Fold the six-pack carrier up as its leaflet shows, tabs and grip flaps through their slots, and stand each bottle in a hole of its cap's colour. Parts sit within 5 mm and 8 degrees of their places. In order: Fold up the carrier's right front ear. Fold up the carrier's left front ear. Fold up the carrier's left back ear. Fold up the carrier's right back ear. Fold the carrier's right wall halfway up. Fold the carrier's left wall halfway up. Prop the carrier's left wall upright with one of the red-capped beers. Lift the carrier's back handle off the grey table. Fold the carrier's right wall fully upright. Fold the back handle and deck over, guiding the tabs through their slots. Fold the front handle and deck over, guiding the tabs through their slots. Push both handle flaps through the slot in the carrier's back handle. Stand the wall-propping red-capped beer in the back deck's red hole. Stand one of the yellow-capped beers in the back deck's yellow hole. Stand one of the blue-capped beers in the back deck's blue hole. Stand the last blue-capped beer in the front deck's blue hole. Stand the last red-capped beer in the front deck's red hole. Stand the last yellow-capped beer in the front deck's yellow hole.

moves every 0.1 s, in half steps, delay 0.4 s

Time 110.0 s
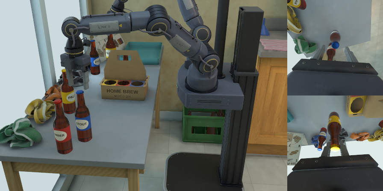C525 R448606679463593506486501401029e544534699 L436618521501600500588499453065e513557536

R514498437
R513498453
R509496477
hold
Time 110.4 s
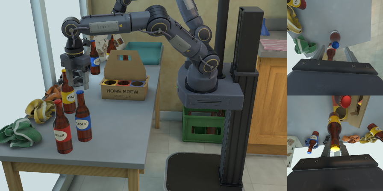C525 R451606657463593505486500401029e541533692 L436618521501600500588500453065e513557536

hold
hold
hold
hold
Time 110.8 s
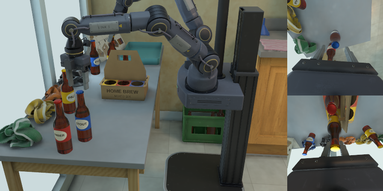C525 R453607649463593505486500401029e540533687 L436618521501600500588500453065e513557536

R502496504
hold
hold
hold
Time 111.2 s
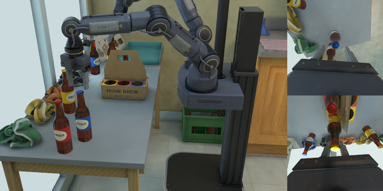C525 R453607649463593505486500401029e540533687 L436618521501600500588500453065e513557536

R504500501
R504506501
R504518501
R503530502501500498500
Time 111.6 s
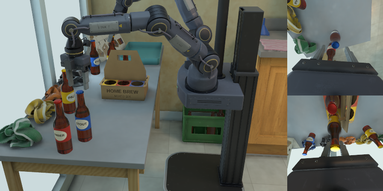C525 R453607649463593505486500401029e540533688 L436618521501600500588500453065e513557536

R503552502
R503568502
R504568501
R503556502
